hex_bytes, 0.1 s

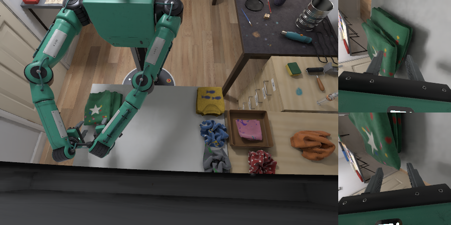R -503 897 269, -3 62 79, 8 79 -61, 52. L -369 892 286, -18 61 77, 8 79 -61, 49. Base. Camera 970, -1 93 37, 100 1 0

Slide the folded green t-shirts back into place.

80B7FC82F7FD7FD80D83980A7F0835800800800930800800800
